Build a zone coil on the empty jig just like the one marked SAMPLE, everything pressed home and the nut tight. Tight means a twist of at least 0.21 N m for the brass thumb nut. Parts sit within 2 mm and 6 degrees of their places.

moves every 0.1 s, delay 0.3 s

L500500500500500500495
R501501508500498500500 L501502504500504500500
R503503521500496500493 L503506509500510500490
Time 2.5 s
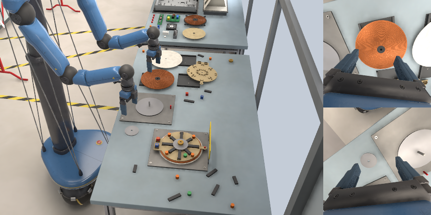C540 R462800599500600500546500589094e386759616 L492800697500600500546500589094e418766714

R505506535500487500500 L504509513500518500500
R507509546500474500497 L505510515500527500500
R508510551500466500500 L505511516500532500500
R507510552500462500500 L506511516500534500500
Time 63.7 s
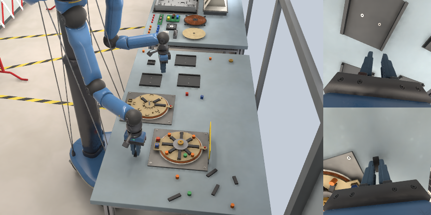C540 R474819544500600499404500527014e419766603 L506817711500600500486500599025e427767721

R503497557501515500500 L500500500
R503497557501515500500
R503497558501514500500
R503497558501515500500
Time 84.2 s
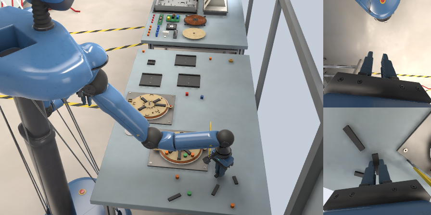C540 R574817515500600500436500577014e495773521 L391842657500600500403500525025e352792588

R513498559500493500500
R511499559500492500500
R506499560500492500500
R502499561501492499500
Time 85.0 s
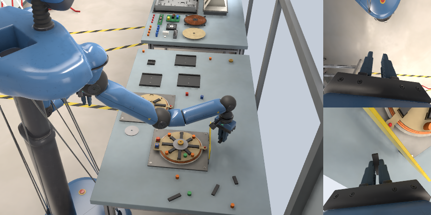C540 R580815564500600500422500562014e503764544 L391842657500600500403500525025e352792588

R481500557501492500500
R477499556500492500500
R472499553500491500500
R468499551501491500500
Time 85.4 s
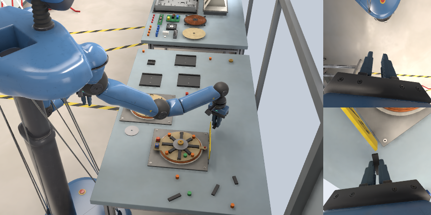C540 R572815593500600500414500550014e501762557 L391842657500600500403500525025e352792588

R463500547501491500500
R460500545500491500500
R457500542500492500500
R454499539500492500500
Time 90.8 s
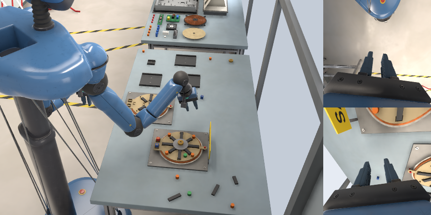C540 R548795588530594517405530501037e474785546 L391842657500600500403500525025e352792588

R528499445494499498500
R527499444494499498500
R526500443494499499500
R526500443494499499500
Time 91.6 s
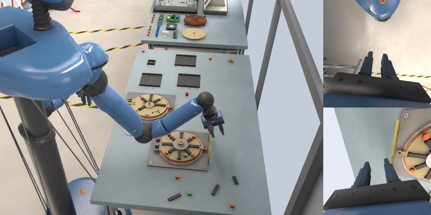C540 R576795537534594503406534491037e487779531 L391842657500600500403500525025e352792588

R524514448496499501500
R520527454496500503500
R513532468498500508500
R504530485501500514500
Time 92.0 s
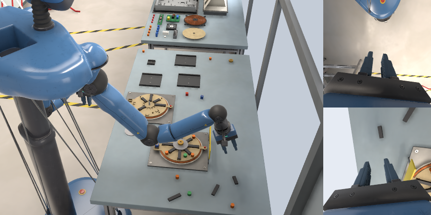C540 R586796515534594498407533487037e495774522 L391842657500600500403500525025e352792588

R499527495502500517500
R498525497503500517500
R498525497502499514500
R499525498501499508500
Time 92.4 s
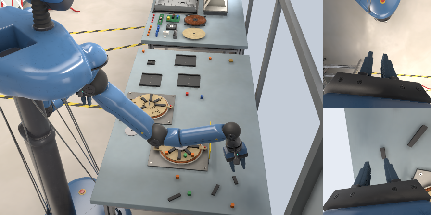C540 R591812503515599498402514486037e504764517 L391842657500600500403500525025e352792588

R499519500501500503500
R499508501
hold
hold
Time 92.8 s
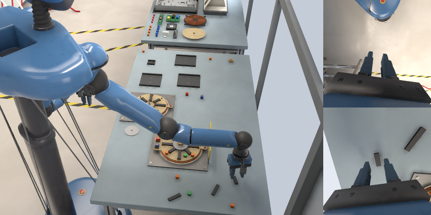C540 R590821503501600500401501485037e511755516 L391842657500600500403500525025e352792588

hold
hold
R500504500
R500508500500500501500
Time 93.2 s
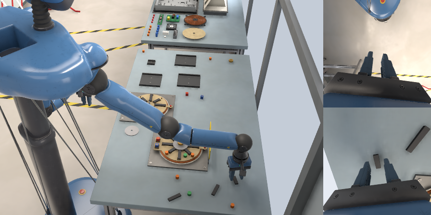C540 R590822503501600501401501486037e511755516 L391842657500600500403500525025e352792588

R500509500
R500508500
R500505500
hold
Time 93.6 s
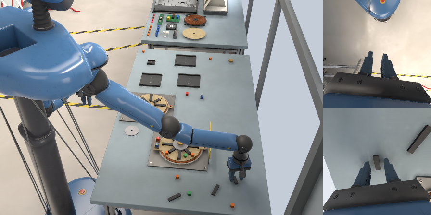C540 R590825503500600501401500486037e512753515 L391842657500600500403500525025e352792588

hold
R499500500500500500463
hold
hold
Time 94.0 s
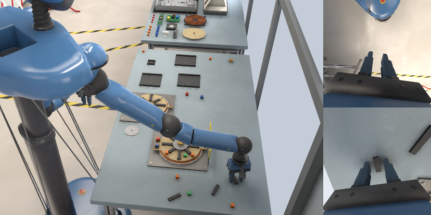C540 R590826503500600501401500486037e513752515 L391842657500600500403500525025e352792588

hold
hold
hold
hold
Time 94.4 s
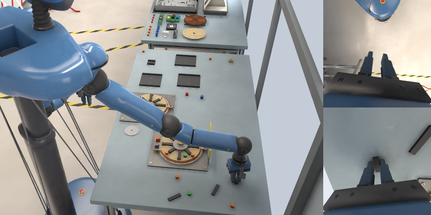C540 R590827503500600501401500486014e513753515 L391842657500600500403500525025e352792588

hold
R502487505
R504477513
R508478531500498500500
R511485548500497500500
R512492557499497500500
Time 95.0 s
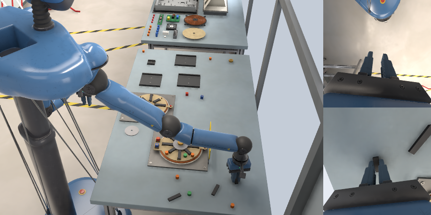C540 R591822505500600500401500485014e512753517 L391842657500600500403500525025e352792588

R510497560500496500500
R505500561501495500500
R499499560500494500500
R492499559500494500500
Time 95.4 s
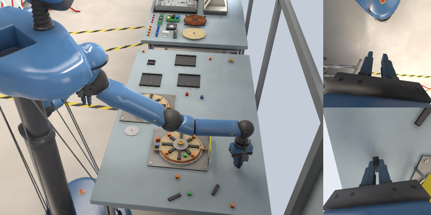C540 R595818529500600500402500480014e516749528 L391842657500600500403500525025e352792588

R486499558501494500500
R478500556501495500500
R472500553500495500500
R465500549500494500500
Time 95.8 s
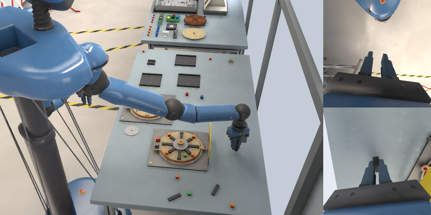C540 R593817552500600500404500473014e514750541 L391842657500600500403500525025e352792588

R460500545500494500500
R456500540500495500500
R452500536500495501500
R448501531501494501500
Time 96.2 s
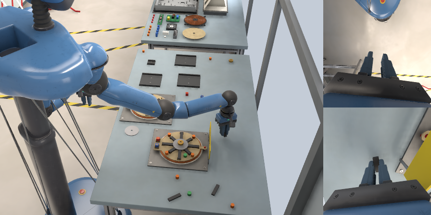C540 R580817575501600500407501464014e502763551 L391842657500600500403500525025e352792588

R446501527501495501500
R445501523500496501500
R447503520
R459507514500499501500
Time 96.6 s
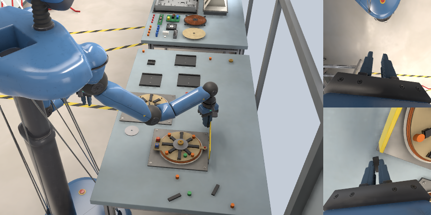C540 R558818590501600500410501457014e486776554 L391842657500600500403500525025e352792588

R474509508500499501500
R488506504
hold
hold
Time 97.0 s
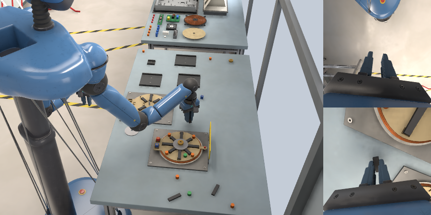C540 R538819598500600500411500454014e474783554 L391842657500600500403500525025e352792588

hold
hold
R500495500e500495500 L500495500e500495500
R500487500e500487500 L500487500e500487500
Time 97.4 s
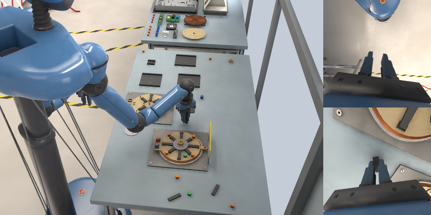C540 R536821598500600500411500454014e473783553 L391842657500600500403500525025e352792588

R500479500e500481500 L500479500e500481500
R500475500e500479501 L500475500e500480500
R500475500e501479501 L500475500e500480500
R499477500e500480500 L500478500e500480500
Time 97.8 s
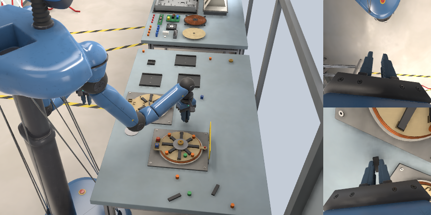C540 R536816598500600500411500454014e473778554 L391838657500600500403500525025e352787588

R499480500e499480500 L500481500e500480500
R500483500e499480499 L500482500e500479499
R500488499e498482499 L499487500e499480499
R500495499
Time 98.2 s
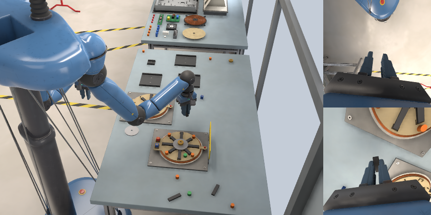C540 R536806598500600500411500454014e473769554 L391827657500600500403500525025e352778588

hold
hold
L501499500
hold
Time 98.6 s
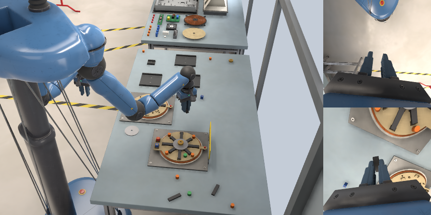C540 R536802598500600500411500454014e473764553 L391823657500600500403500525025e352773588

B500500501
B501500504
B502501505
hold
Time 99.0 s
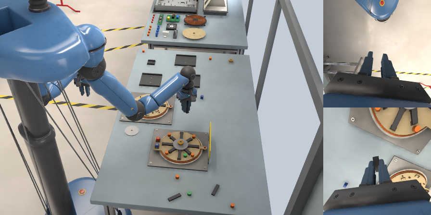C540 R536802598500600500411500454014e473764554 L391823657500600500403500525025e352773588

hold
hold
hold
hold
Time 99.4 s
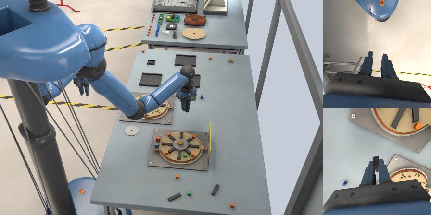C540 R536802600500600500412500453014e473764555 L390823658500600500403500524025e352773588

hold
hold
hold
R489503506
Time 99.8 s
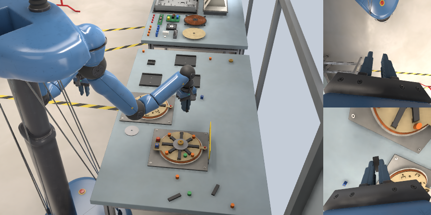C540 R536802600500600500412500453014e473764555 L390823657500600500403500524025e352773588

R477507512500498500500
R465510518500496500500
R456512523500494500500
R452514526500492500500
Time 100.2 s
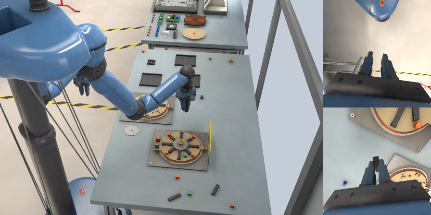C540 R533803602500600500412500452014e470765555 L390823658500600500403500524025e352773588

R451515527500492500500
R452517526500492501500
R456517523501493501500
R468516517501496501500
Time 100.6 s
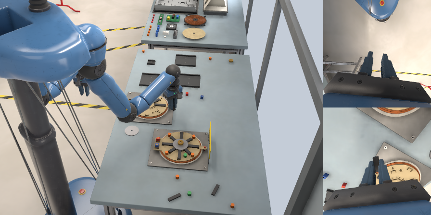C540 R513809612501600500417500444014e460769555 L390823658500600500403500524025e352773588

R480514510
R490508505
hold
hold
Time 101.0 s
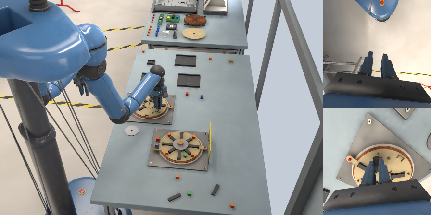C540 R497816621500600500422500437014e454770554 L390823658500600500403500524025e352773588

hold
hold
R500502501
R500504501
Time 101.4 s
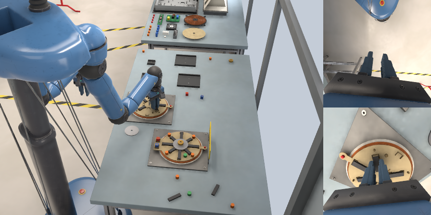C540 R495817622499600500422500437014e453770554 L390823658500600500403500524025e352773588

R500505501
R500504500
R500504500
R500504500
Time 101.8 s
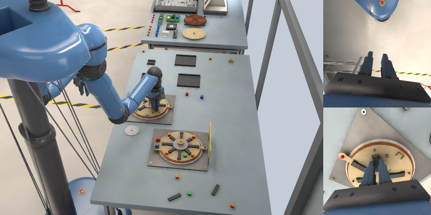C540 R495819622499600500422500437014e453770554 L390823658500600500403500524025e352773588

hold
hold
R500501500500500499511
R500500500
hold
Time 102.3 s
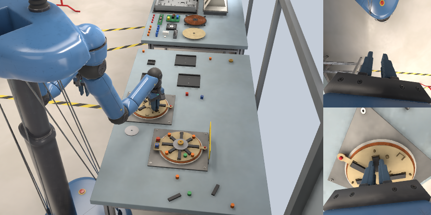C540 R495820622499600500422500437014e453770554 L390823657500600500403500524025e352773588

hold
hold
hold
hold
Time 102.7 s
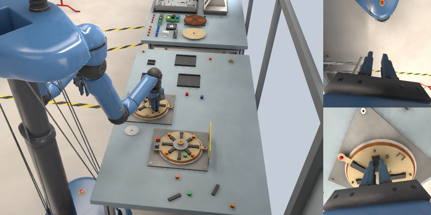C540 R495820622500600500422500437021e453771554 L390823658500600500403500524025e352773588

hold
R500487496
R502477490500501500504
R505482471500503500500
R507493451499507501506
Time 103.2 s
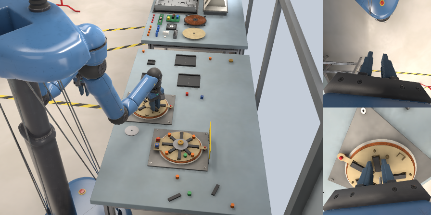C540 R495818622500600501422501437025e453771554 L390823658500600500403500524025e352773588

R509498441499513501500
R509499440500517500503
R509500440500521500500
R509501440499524500500
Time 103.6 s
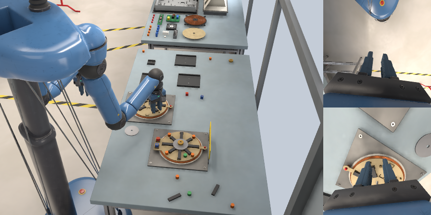C540 R499813600500600501414500449034e449774543 L390823658500600500403500524025e352773588

R510501440499525500500
R510501440499525500503
R509500440499525500500
R509500440499525500500
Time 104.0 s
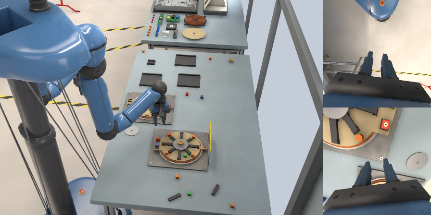C540 R503813574500600501402500483037e441775531 L390823658500600500403500524025e352773588

R510500440499524500500
R510501440499525500500
R510501440498525500500
R510500440498525500500
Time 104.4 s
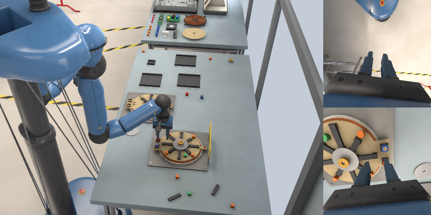C540 R507813551499600501401499515037e434775528 L390823657500600500403500524025e352773588

R510500440499525500500
R510500439499525500500
R510500439499525500500
R509500439499525500500
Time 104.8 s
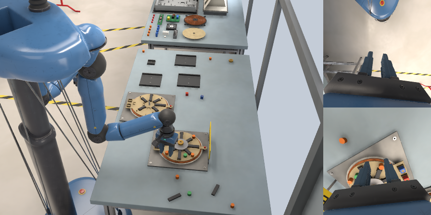C540 R511813525500600501414499551037e435775529 L390823658500600500403500524025e352773588

R509500439498523500500
R510501440498520500500
R509507444499515500500
R508514452499510500500
